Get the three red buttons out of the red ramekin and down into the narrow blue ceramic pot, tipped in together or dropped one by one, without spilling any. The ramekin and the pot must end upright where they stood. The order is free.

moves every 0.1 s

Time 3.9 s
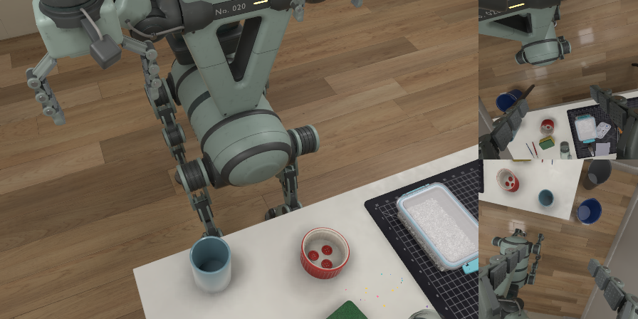C551 R455608359500600500407500462116e406578421 L544622437500600500593500538116e608579490

hold
L503503491501497502500
L506508478503492504500
L510513466504489506500e502507482
L512516459504487507500e502509479
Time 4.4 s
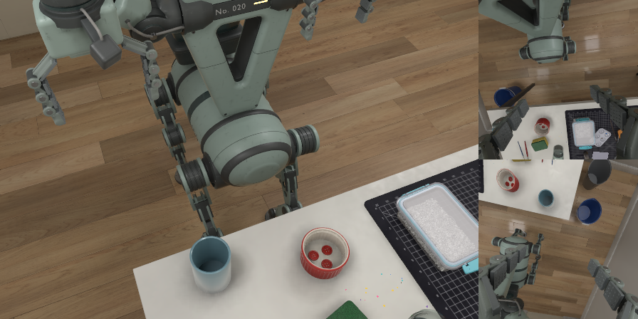C551 R455609359500600500407500462116e406578421 L547626426493600505587504549116e609581485

L513517455504486508500e502511476
L513518454504487508500e501511474
L512518455504487507500e499512474
L512518455504487507500e498513473
L511519455504487507500e497514472
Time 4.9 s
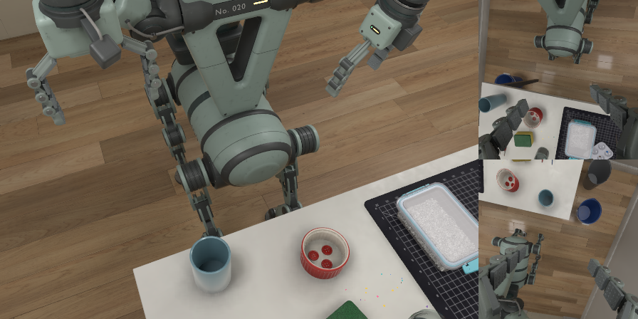C551 R455608359500600500407500462116e406578421 L553635401476597510570510570116e609588470

L511519455503488507500e495514472
L510520455503488507500e494516472
L509521455504487507500
L509523455504486507500
L508523456503486507500
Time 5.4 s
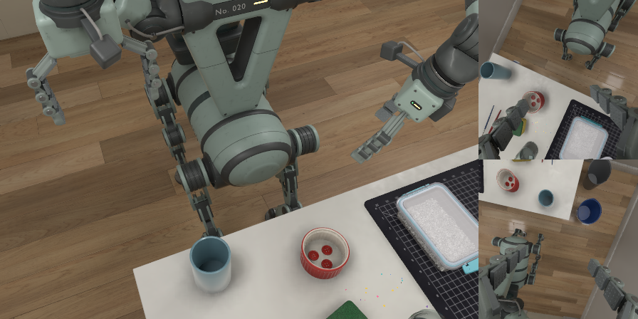C551 R455608359500600500407500462116e406578421 L559647376461591511550511586116e604598453

L506524457503486507500
L504526458504486508500e485525470
L502528460504485508500
L499528463504485508500
L496528467504485508500
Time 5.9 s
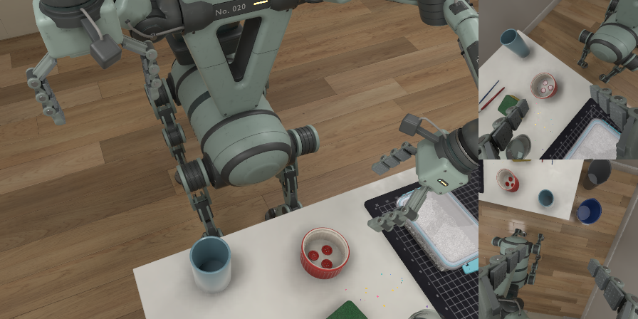C551 R455608359500600500407500462116e406578421 L560662354445583507523507597116e596613436

L494529472504485508500
L491527479504486508500
L489525486504487507500
L490520491503489505500
L492514496502492504500
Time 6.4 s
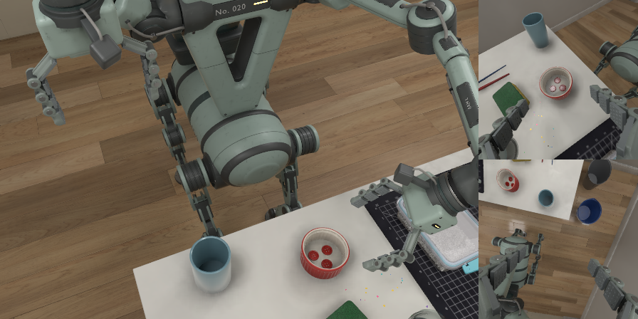C551 R455608359500600500407500462116e406578421 L555676345434576499499500600116e594626431

L495507499501496503500
L498502500
hold
L500500500
hold
L495508499
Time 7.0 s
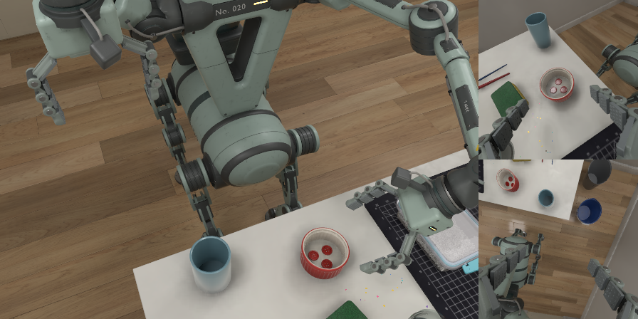C551 R455608359500600500407500462116e406578421 L554677345433574498496500600116e595627432

L486519499
L479526499e497505498
L478525499
L481521499
L485516499
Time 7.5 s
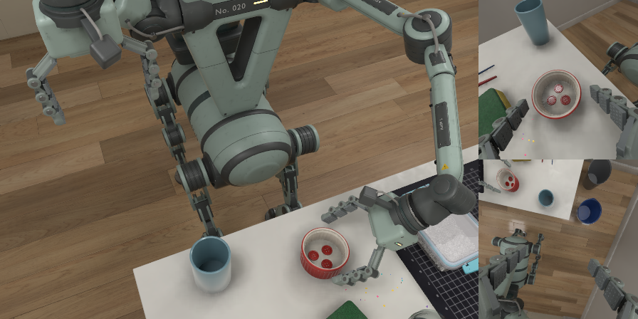C551 R455609359500600500407500462116e406578421 L543690345433574498497500600116e593631430

L492509500
hold
L500500500
L501500500500499500460
L500500500500500500460
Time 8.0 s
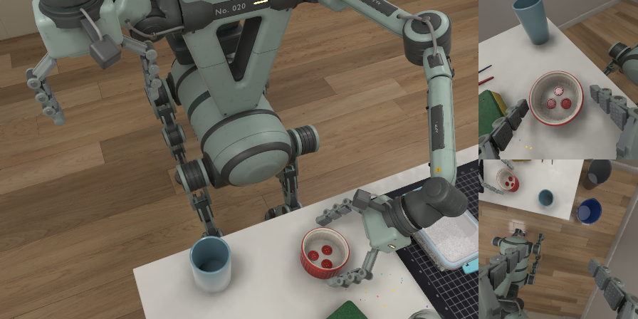C551 R455608359500600500407500462116e406578421 L542692345433574498496500600116e593631429

L500500500500500500460
hold
hold
L501499500500500500466
hold
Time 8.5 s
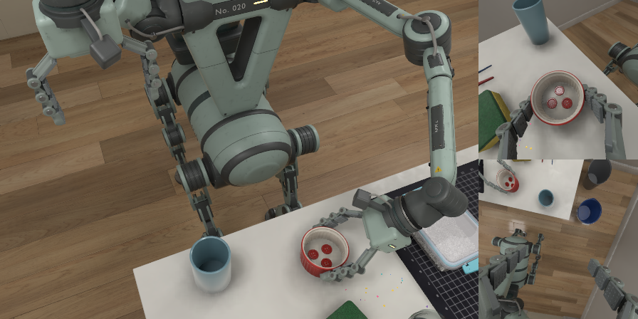C551 R455608359500600500407500462116e406578421 L542692345433574498496500600087e593631429

hold
hold
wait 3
L499488499
L498475499498500499500
L495462497495501495500
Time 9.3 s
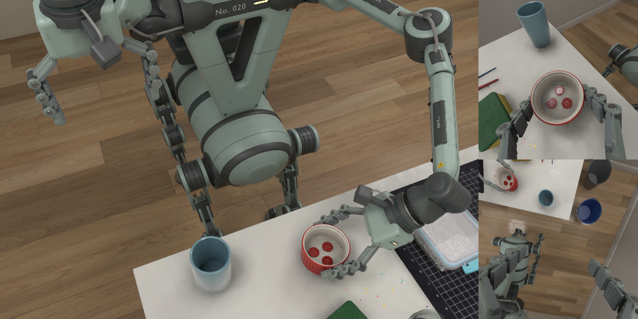C551 R456609359500600500407500462116e406578421 L542686344434575497496501600087e594628430

L491455496492501491500
L484453493489502489500
L480456490487502488500e484459505
L474461487487502487500
L468465486487502487500
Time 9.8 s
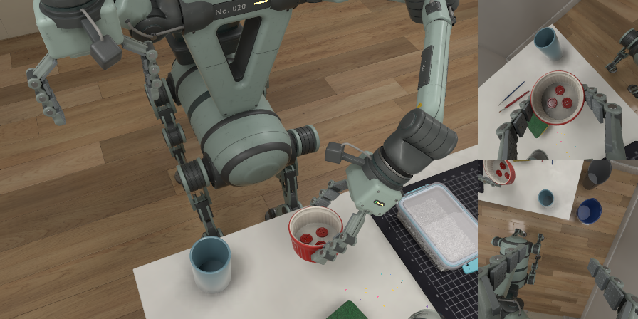C551 R455609359500600500407500462116e406578421 L532663340451585482502522597087e587608433

L464472484487501488500
L462478482487501488500
L459485481487502487500
L459491481487502487500
L462497482487501488500e458489497
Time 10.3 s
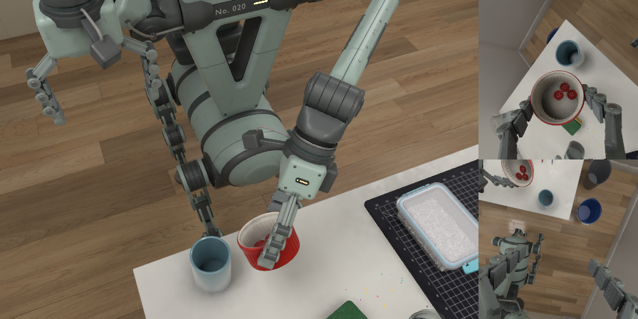C551 R455608359500600500407500462116e406578421 L510652330472588462513543589087e565597430

L467500484488501490500e462492498
L476502489491501492500
L485502493494501494500
L493501496
L499500499499500499500
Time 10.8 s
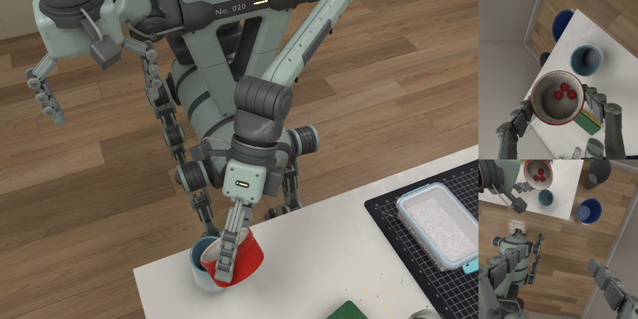C551 R455609359500600500407500462116e406578421 L498653325483584449522554582087e551595430

L501500500
hold
Le505503498
Le510509495
Le514514493
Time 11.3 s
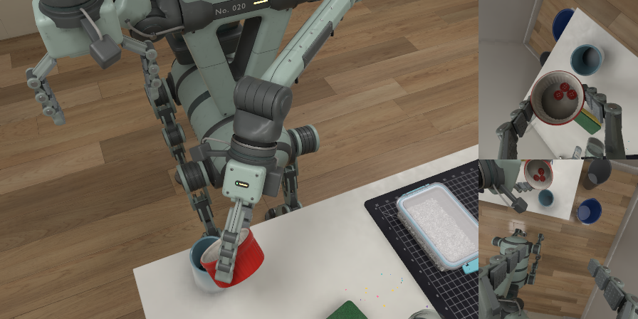C551 R455608359500600500407500462116e406578421 L498653325483584449522554582087e553597428

L500500500e515517492
Le514518493
Le512520492
Le510522492
Le508523492
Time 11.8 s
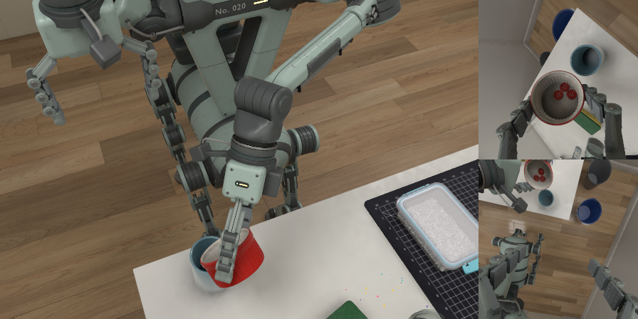C551 R455609359500600500407500462116e406578421 L498653325483584449522554582087e560608424

Le507524492
Le505523493
L500501501497500498500e505515496
L499502502493500494500
L497503503490501491500
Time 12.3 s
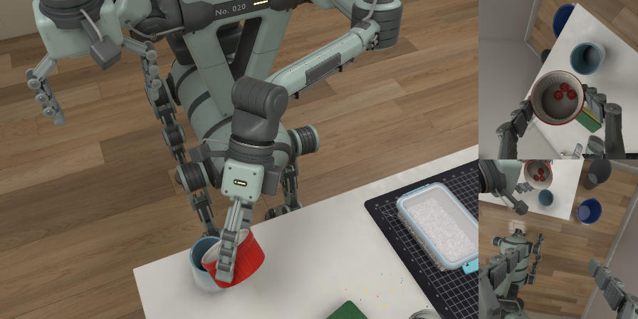C551 R455609359500600500407500462116e406578421 L498654325486582445524557579087e563616421

L496505503488501489500
L497507503488500489500
L497507504488500489500
L496506505488500488500
L496506505488500488500
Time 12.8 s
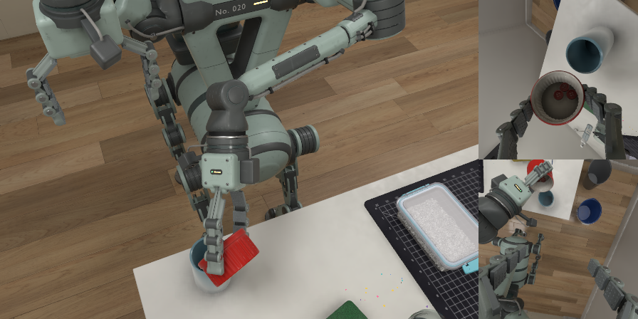C551 R455608359500600500407500462116e406578421 L496657327502568426538567563087e563612423

L496505504488500488500
L496505504488500489500
L496504505489500490500
L496501505490500490500
L496500505490500490500
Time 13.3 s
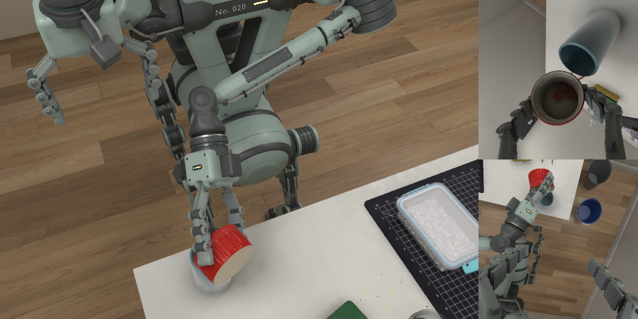C551 R455609359500600500407500462116e406578421 L494660329514547413553571547087e557609423

L497500504490499491500
L497500504491499491500
L496499504491500491500
L495499504491500491500
L497499504491500491500
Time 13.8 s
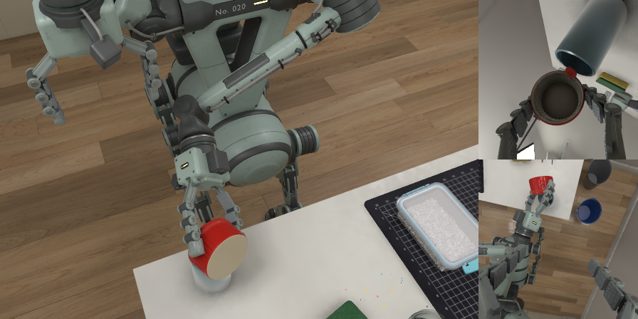C551 R455608359500600500407500462116e406578421 L492660331521527406565568534087e549608423

L497499505490500491500
L496500505490500492500
L496500504491500492500
L496500504491500491500
L497500503492500492500e491511496
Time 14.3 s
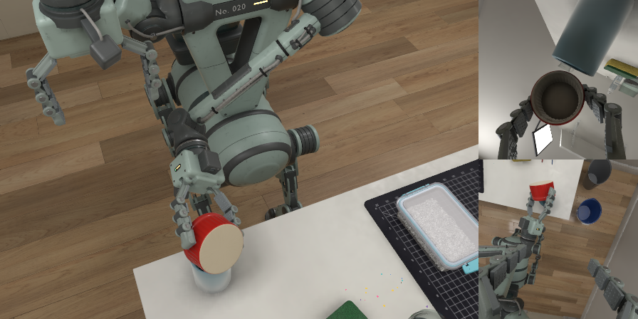C551 R455608359500600500407500462116e406578421 L490660334524505403576562522087e540610423

L498501502494499495500e500516494
L500501501499500499500
L501499499504500503500
L504498496508500508500
L505499495511500511500
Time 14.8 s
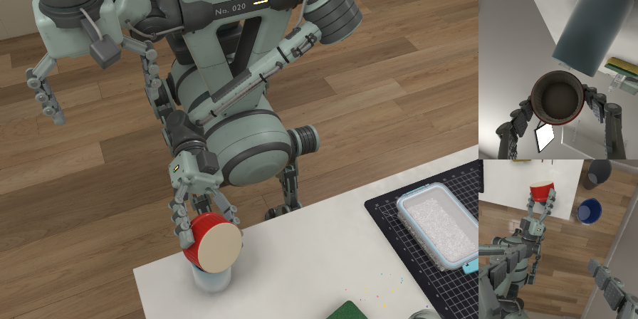C551 R455608359500600500407500462116e406578421 L490660334524507403574563524087e544613421

L505500495513500512500
L505499494513500512500
L506499494513500512500
L506500494513501513500
L505500494513501513500
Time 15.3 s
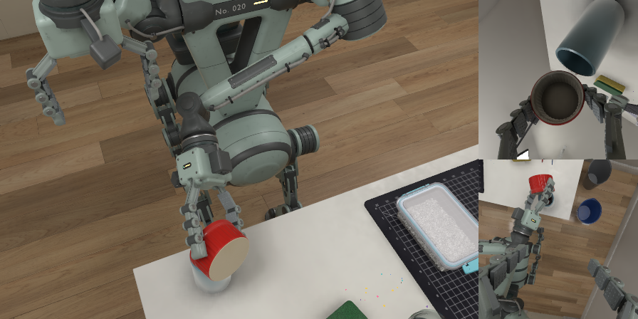C551 R455609359500600500407500462116e406578421 L493660330519538409558570541087e555612422

L505499495513500512500
L505497495513500512500
L505495495513500513500
L504494495513500513500
L504493496513500512500
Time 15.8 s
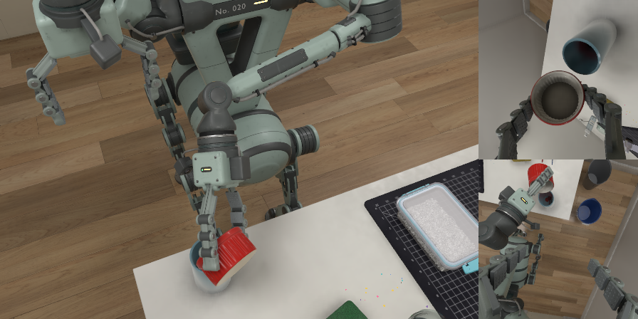C551 R455608359500600500407500462116e406578421 L496658327506563423541569560087e563614422

L504492496513500512500
L505492496513500513500
L504492496513500513500
L503492496513500512500
L502494497512500512500
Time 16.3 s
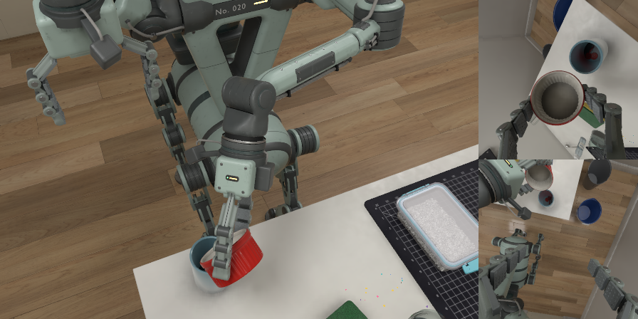C551 R455608359500600500407500462116e406578421 L498654325488581443526558577087e563618421

L502496498511500511500
L502497498510500509500
L501499499508499507500
L501500499504499504500
L500499500
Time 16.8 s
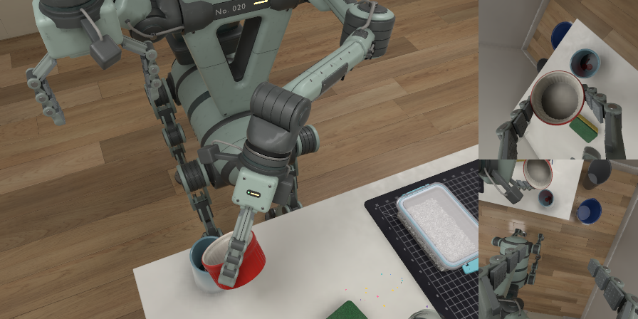C551 R455609359500600500407500462116e406578421 L499653324475587457517547586087e559620420

L500499500500500500500
hold
hold
L509497505503500503500
L521495510507499507500
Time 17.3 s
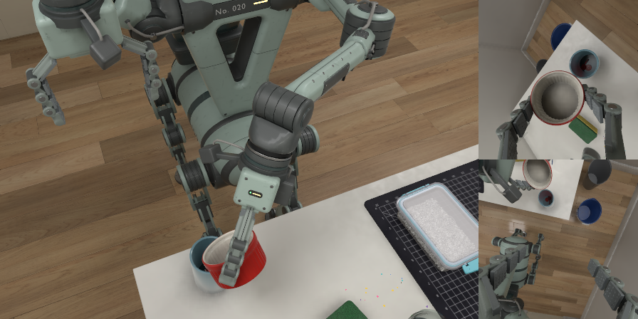C551 R455609359500600500407500462116e406578421 L500653325474587459516546587087e561621420

L534496515509498510500
L541501519511498511500
L544507521512498512500
L544513521512499512500
L542521520512499512500
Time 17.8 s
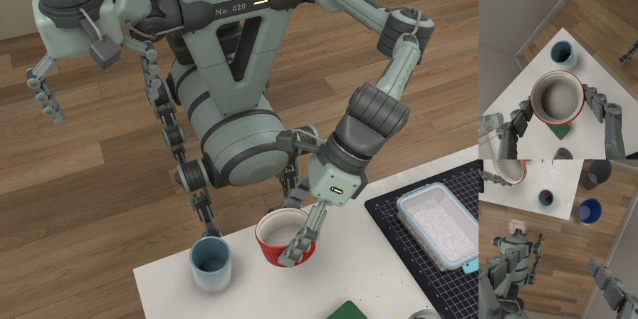C551 R455608359500600500407500462116e406578421 L522655335456587475505530595087e582627424

L538528518512498512500
L533535516512498511500
L528540514512499511500
L521544511511499510500
L515545508510498509500
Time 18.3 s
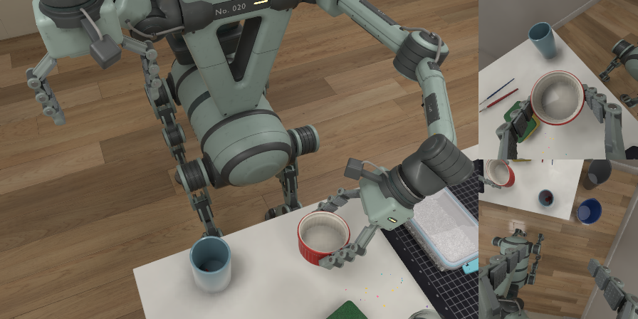C551 R455608359500600500407500462116e406578421 L538672342440579491498510600087e594644429

L510540505508499507500
L505533502504500504500
L501522501
L501513501
L501506500
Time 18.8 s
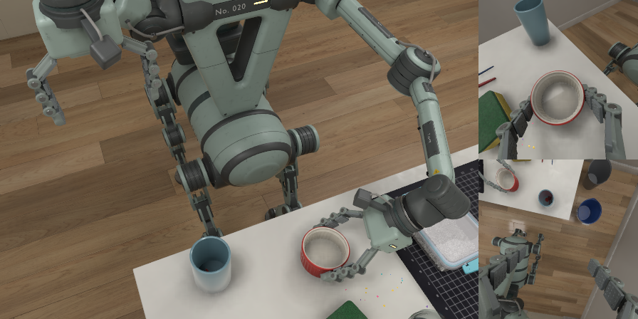C551 R455608359500600500407500462116e406578421 L542691344433574498497500600087e594653430

hold
hold
L500501500500499500529
hold
L500501500500500500500
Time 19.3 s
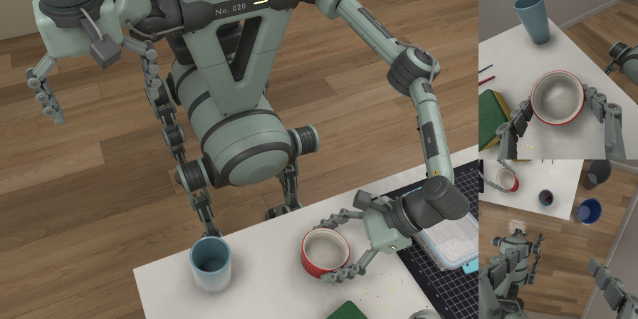C551 R455608359500600500407500462116e406578421 L542692344433574497496500600087e594653430

hold
hold
hold
hold
hold
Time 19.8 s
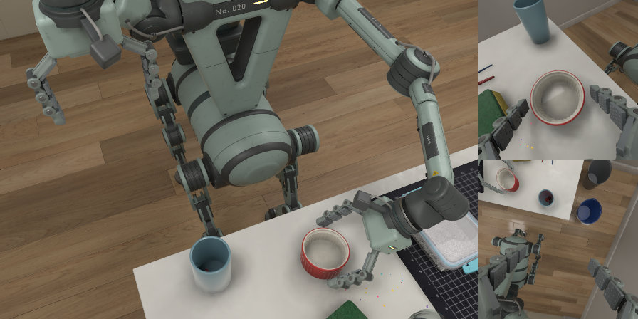C551 R455608359500600500407500462116e406578421 L542692344433574497496500600116e594654430

L502497500
L509488501
L517477501
L521467501
L521461501
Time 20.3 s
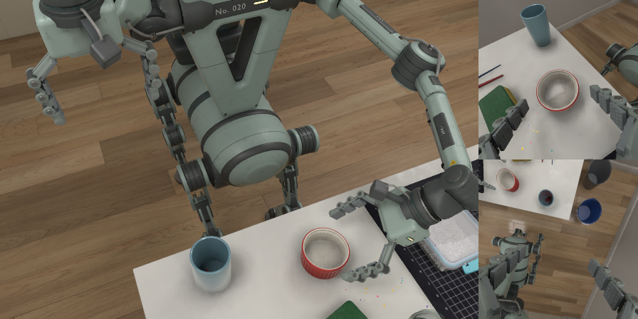C551 R455608359500600500407500462116e406578421 L548682344433574497496500600116e595648430

L519459501
L515460501
L510466500
L506476500
L503488500
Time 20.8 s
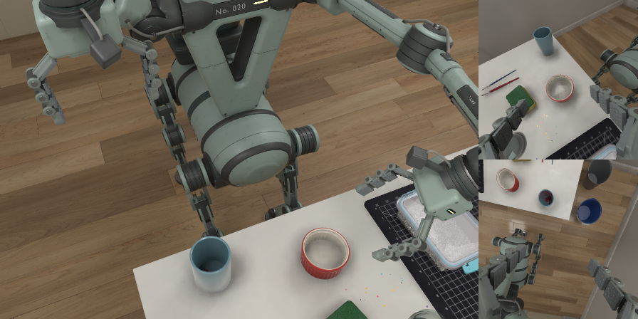C551 R455608359500600500407500462116e406578421 L556663345433574497496500600116e594637429

L501497500
hold
hold
hold
hold
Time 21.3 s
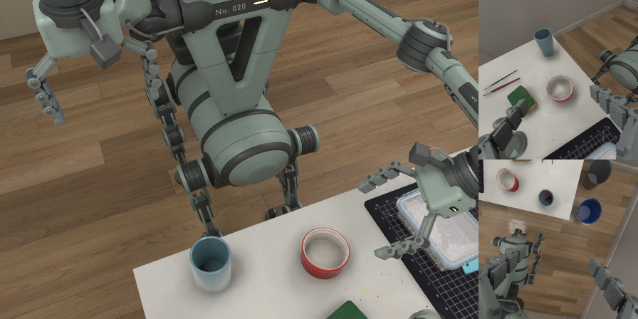C551 R455608359500600500407500462116e406578421 L556662345433574497496500600116e594637429

hold
hold
hold
hold
hold
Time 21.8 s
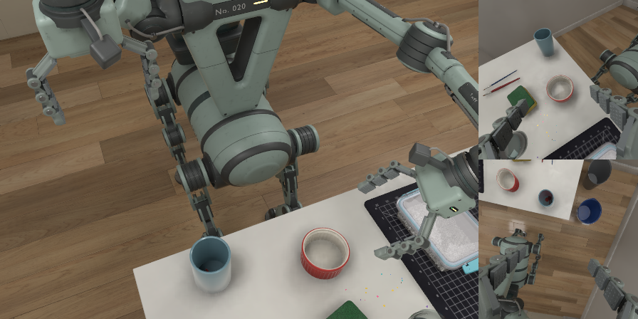C551 R455608359500600500407500462116e406578421 L556662345433574497496500600116e594637429

done
